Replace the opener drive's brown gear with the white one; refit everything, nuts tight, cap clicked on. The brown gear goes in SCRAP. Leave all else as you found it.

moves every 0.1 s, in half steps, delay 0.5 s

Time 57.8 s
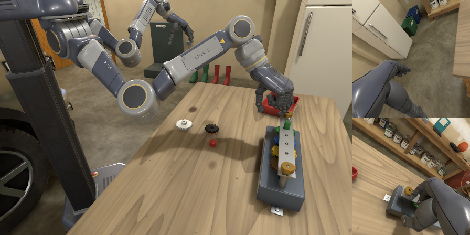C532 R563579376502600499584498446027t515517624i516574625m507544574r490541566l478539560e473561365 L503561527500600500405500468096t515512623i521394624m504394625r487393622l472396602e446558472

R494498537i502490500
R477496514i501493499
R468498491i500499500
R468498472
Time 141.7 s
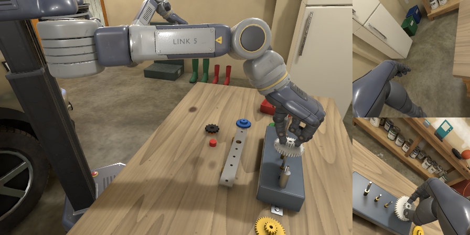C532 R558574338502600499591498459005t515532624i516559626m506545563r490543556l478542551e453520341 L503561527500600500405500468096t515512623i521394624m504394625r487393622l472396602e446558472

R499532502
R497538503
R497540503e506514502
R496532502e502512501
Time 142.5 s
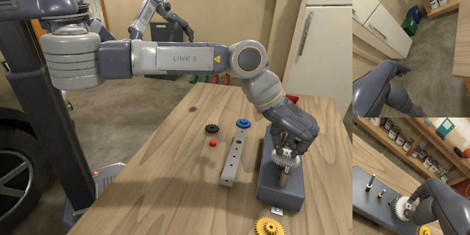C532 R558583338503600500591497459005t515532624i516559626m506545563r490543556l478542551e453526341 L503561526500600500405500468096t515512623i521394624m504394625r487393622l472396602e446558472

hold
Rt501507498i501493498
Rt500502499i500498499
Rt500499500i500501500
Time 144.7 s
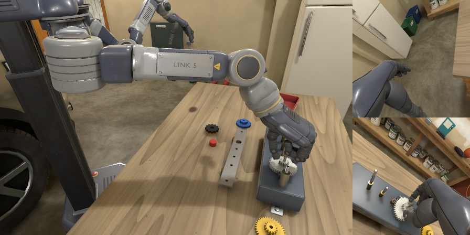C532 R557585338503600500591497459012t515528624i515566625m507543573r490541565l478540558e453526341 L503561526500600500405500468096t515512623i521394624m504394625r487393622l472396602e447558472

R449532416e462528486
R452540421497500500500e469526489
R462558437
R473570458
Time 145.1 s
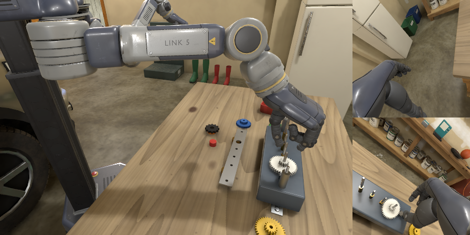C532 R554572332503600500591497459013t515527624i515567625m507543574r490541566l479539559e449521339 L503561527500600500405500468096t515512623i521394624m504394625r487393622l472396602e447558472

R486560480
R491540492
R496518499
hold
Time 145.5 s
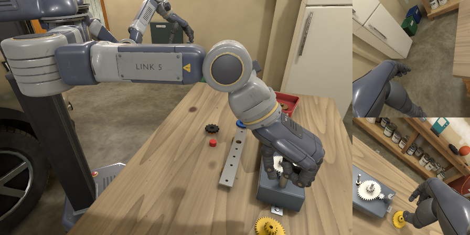C532 R544578313503600499591497459013t515527624i515567625m507543574r490541566l479539560e440526336 L503561526500600500405500468096t515512623i521394624m504394625r487393622l472396602e447558472

hold
hold
R497512503
R497526503
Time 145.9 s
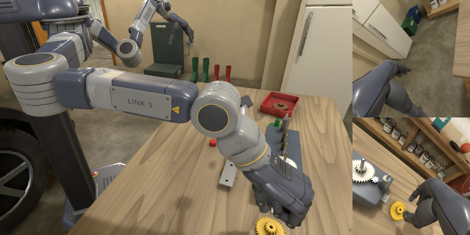C532 R540591307502600499591497460013t515527624i515567625m507543574r490541566l479539560e438534336 L503561526500600500405500468096t515512623i521394624m504394625r487393622l472396602e447558472

R499538502
R499540502
R497532503502500501500
R497518503
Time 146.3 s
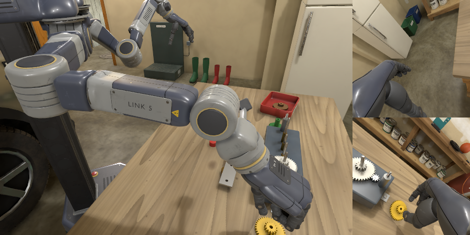C532 R540592307503600499591497459013t515527624i515567625m507543574r490541566l479539560e438534336 L503561526500600500405500468096t515512623i521394624m504394625r487393622l472396602e447558472

R499508502
hold
hold
Rt500503500i500497500
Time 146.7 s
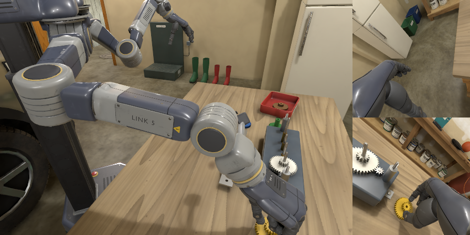C532 R540600307502600499591498459013t515527624i515567625m507543574r490541566l479539560e439539336 L503561526500600500405500468096t515512623i521394624m504394625r487393622l472396602e447558472

Rt500504500i500496500
Ri500496500
Rt499504500i500495500
Ri500501500
Rt500504500i500501500
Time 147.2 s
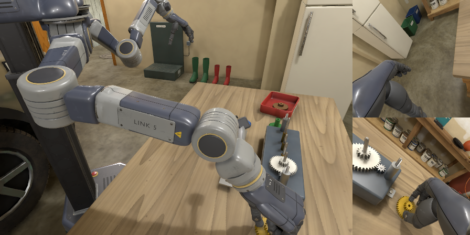C532 R540602307502600500591498459013t515527624i515567625m507543574r490541566l479539560e440540337 L503561527500600500405500468096t515512623i521394624m504394625r487393622l472396602e447558472

Rt501500500i500497499
Rt501504499i501492499m500500499r500500499l500500499
Rt501507498i502489498m500500497r500500497l500500497
Rl501500497
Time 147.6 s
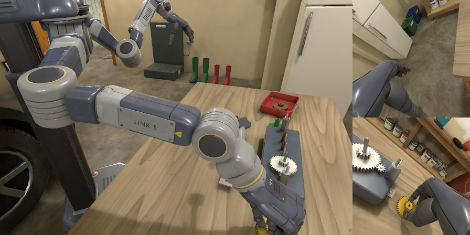C532 R541602307502600500591498459008t515531624i515563626m507543574r490541566l479539560e440540337 L503561526500600500405500468096t515512623i521394624m504394625r487393622l472396602e447558472

Rt500509497m500500497r500500497
Rt500508498m500500497r499500497l501501497
Rm500500497
R496496502m500500497r500500497
R496486502m500500497r500501497l500500498
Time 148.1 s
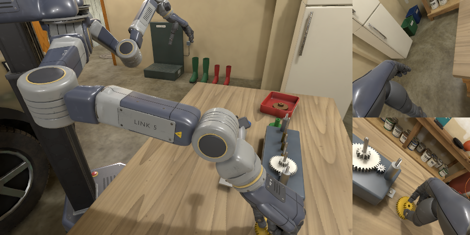C532 R541602307502600500591498459006t516532624i516562626m507543572r490541564l479539558e440540337 L503561526500600500405500468096t515512623i521394624m504394625r487393622l472396602e447558472

R497470500t501509498m500500497l500500498e498482499
R499444502e497468497
R499422504m500501497r500501498l500501498e497462497
R502406510e501454498
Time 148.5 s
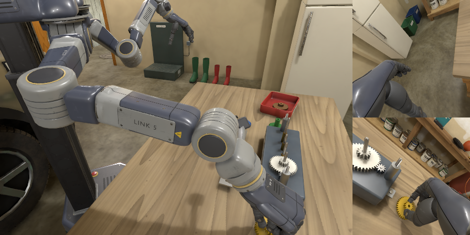C532 R540602307502600500591498459006t515532624i516561626m507543568r490541561l479540555e440540337 L503561526500600500405500468096t515512623i521394624m504394625r487393622l472396602e447558472

R507400517e507448501 Le500498497
R518408540m500501499r499501498l500501499e513448506
R530424563
R540448579
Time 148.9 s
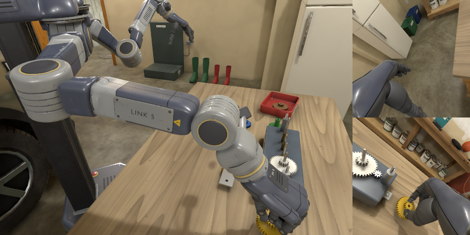C532 R540594307502600499591498459006t515532624i516562626m507543565r490541558l479540553e439537336 L503561526500600500405500468096t515512623i521394624m504394625r487393622l472396602e447558472

R544468589
R546480593
R546486593e550482522
R543500588e548486524
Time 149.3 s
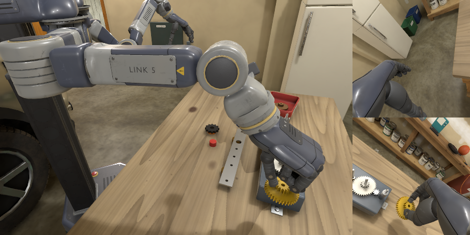C532 R543574313502600499591498459006t515532624i516562626m507545563r490542556l478541551e440526336 L503561526500600500405500468096t515512623i521394624m504394625r487393622l472396602e447558472

R538514578e546494524
R522526551e532512515
R507528522e512516505
R499518504
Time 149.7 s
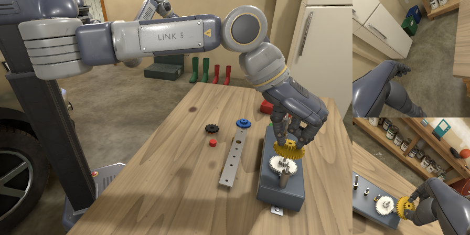C532 R554568333502600499591498459007t515532624i516562626m507545563r489543556l478542551e448520339 L503561527500600500405500468096t515512623i521394624m504394625r487393622l472396602e447558472

hold
R497498500t502508497
hold
hold
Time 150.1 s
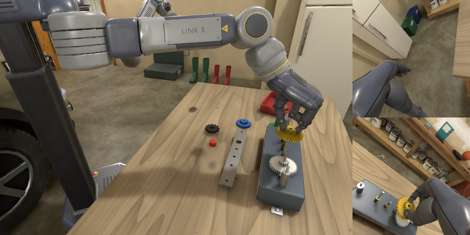C532 R561572346502600499591498459007t515532624i516562626m507545563r489543556l478542551e457518344 L503561527500600500405500468096t515512623i521394624m504394625r487393622l472396602e447558472

R496504502500500497500
R497512503
R497514503500500497500
R499514502
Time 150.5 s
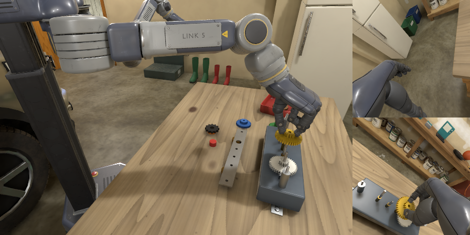C532 R561574346502600499591498459007t516532624i516562626m507545563r489543556l478542551e457520344 L503561526500600500405500468096t515512623i521394624m504394625r487393622l472396602e447558472

R497518500
R496522502
R496530502
R497534503
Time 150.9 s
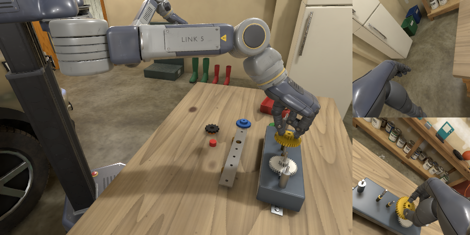C532 R561576347503600500591497459007t516532624i516562626m507545563r489543556l478542551e457521343 L503561526500600500405500468096t515512623i521394624m504394625r487393622l472396602e447558472

R497528503
R497516503e506506502
R497506503e507496504
Re507496504
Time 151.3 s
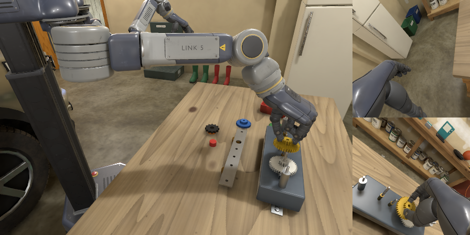C532 R561580346504600499591496459006t516532624i516562626m507545563r489543556l478542551e457523343 L503561526500600500405500468096t515512623i521394624m504394625r487393622l472396602e447558472

hold
hold
Rt501506499i500493498
Rt500502500i500498500
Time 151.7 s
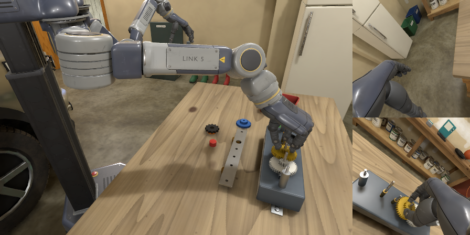C532 R561586346503600499591497459006t516532624i516562626m507545563r489543556l478542551e457526343 L503561526500600500405500468096t515512623i521394624m504394625r487393622l472396602e447558472

Rt500499500i500501500
Rt500498500i500502500
Rt500497500i500503500
Rt500497500i500503500
Rt500498500i500504500m500500502r500499501l500499501
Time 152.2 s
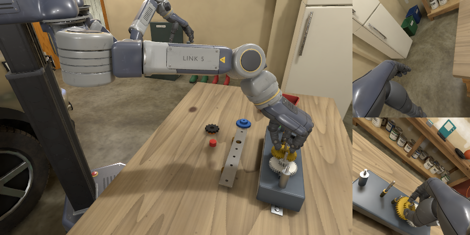C532 R561586346503600499591497459007t516532624i516562626m507545563r489543556l478542551e457525343 L503561526500600500405500468096t515512623i521394624m504394625r487393622l472396602e447558472

Ri500502499m500499505r500499502
Rt500499500m500498507r500500505l500499504
Rm499498508r500499504l501499504
Rm499500506r500499507l501499506
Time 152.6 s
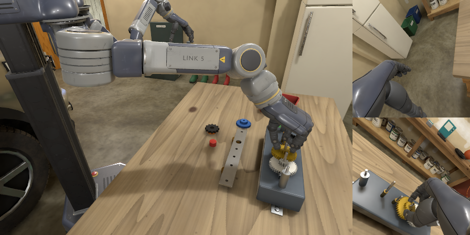C532 R561586347503600499591497459010t515530624i516564626m507545563r489543556l478542551e457525343 L503561527500600500405500468096t515512623i521394624m504394625r487393622l472396602e447558472

R497496500m500500502l501499504
R497494500i499499500m500500502r500499505l501499504
R497482500m500500502r500500502l500500502
R496466502
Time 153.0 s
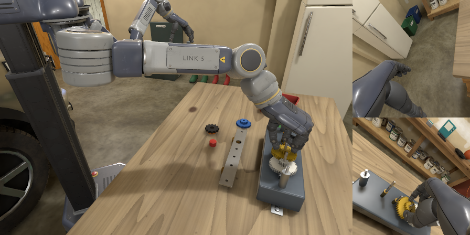C532 R561586347503600499591497459013t515528624i516567625m507544567r490542558l478541552e457525343 L503561526500600500405500468096t515512623i521394624m504394625r487393622l472396602e447558472

R497442503
R496424507
R494430532
R491448559e509464511
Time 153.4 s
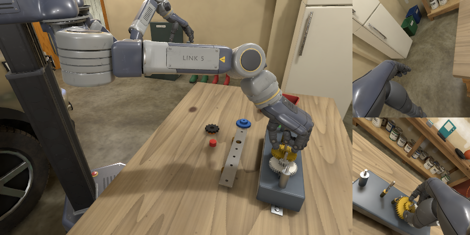C532 R561586346504600499591497459013t515527624i516568625m506543572r490541565l479539558e457525343 L503561526500600500405500468096t515512623i521394624m504394625r487393622l472396602e447558472

R489480583e515470513
R485506596e519484514
R486520602e527494518
R486520602500500503500e536498523
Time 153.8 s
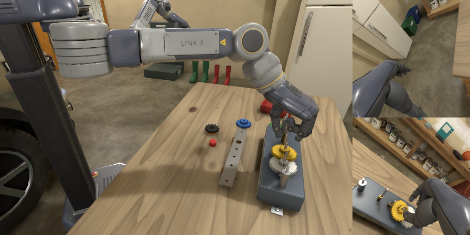C532 R561575347504600499591496459013t515527624i515567625m506543574r490541566l478539559e457521343 L503561526500600500405500468096t515512623i521394624m504394625r487393622l472396602e447558472

R486518599
R486520599e538522523
R486526599e543530527
R487536594e545528531
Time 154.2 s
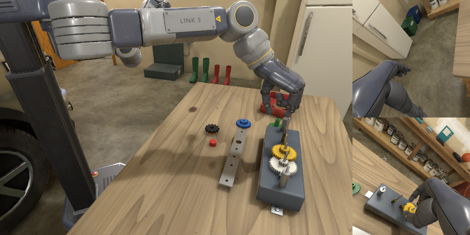C532 R559570363504600499591496459013t515527624i515567625m506543574r490541566l478539559e458515345 L503561527500600500405500468096t515512623i521394624m504394625r487393622l472396602e447558472

R489554573e540530530
R491568550e533532526
R495558527
R496540510
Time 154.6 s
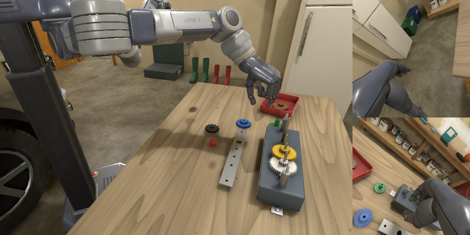C532 R556574385503600499591497459013t515527624i515567625m506543574r490541566l478539559e466516350 L503561526500600500405500468096t515512623i521394624m504394625r487393622l472396602e447558472

R496518502
hold
hold
hold
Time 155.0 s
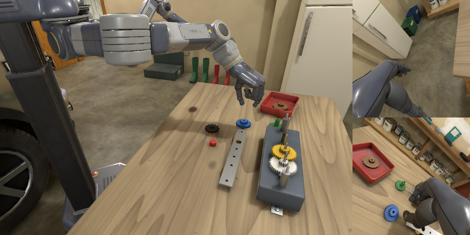C532 R554586401502600499591498459013t515527624i515567625m506543574r490541566l478539559e474522356 L503561527500600500405500468096t515512623i521394624m504394625r487393622l472396602e447558471

R497512500
R496526502
R496538502
R496542502
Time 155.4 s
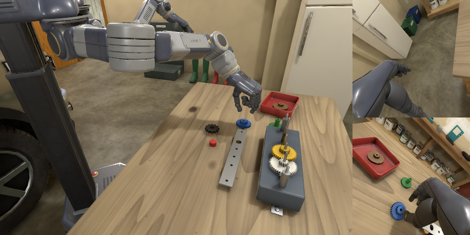C532 R554591402502600499591498459013t515527624i515567625m506543574r490541566l478539559e475525356 L503561526500600500405500468096t515512623i521394624m504394625r487393622l472396602e447558471

R496534502e508514507
R497520503e506504508
R499506502e503502503
Re503502503
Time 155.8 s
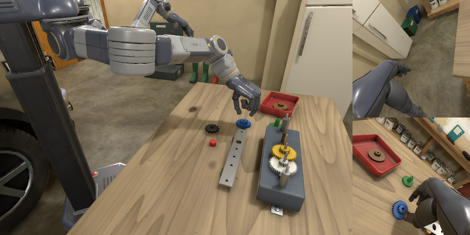C532 R554595402502600499591498459013t515527624i515567625m506543574r490541566l478539559e475527356 L503561526500600500405500468096t515512623i521394624m504394625r487393622l472396602e447558471

hold
Rt500502501i500496500
Rt500503500i501495500
Rt500504500
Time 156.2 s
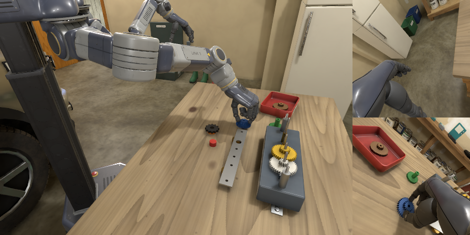C532 R554602402502600499591497459013t515527624i515567625m506543574r490541566l478539559e476530357 L503561526500600500405500468096t515512623i521394624m504394625r487393622l472396602e447558471

Rt500505500i500499500
hold
Rt500502499i500495499
Rt500506498i501490497m500500497r500500498l501500498
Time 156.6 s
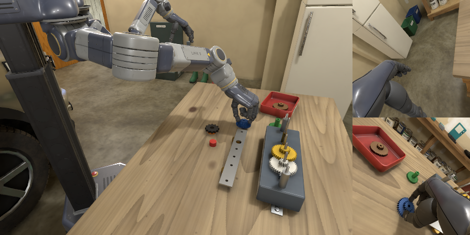C532 R554602402502600499591498459012t515528624i515566625m506543574r490541566l478539559e476530357 L503561526500600500405500468096t515512623i521394624m504394625r487393622l472396602e447558472

Rt501507498i502489497r500500497
Rt501508498m500500497l501501497
Ri501491498m500500497r500500497
Rm500500497r500500497l501501498
Rm500500497l500500498
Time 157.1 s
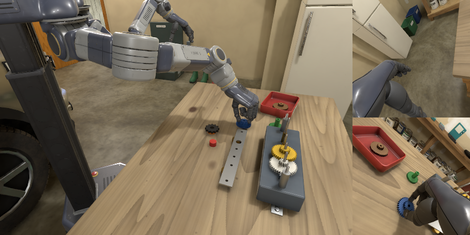C532 R554602402502600499591498459009t515530624i515564626m506543574r490541566l478539559e476530357 L503561527500600500405500468096t515512623i521394624m504394625r487393622l472396602e447558472

Rm500500497r500500497l500500498
R496498502
R496486502m500500497r500501497l500501498
R497470500e500478500
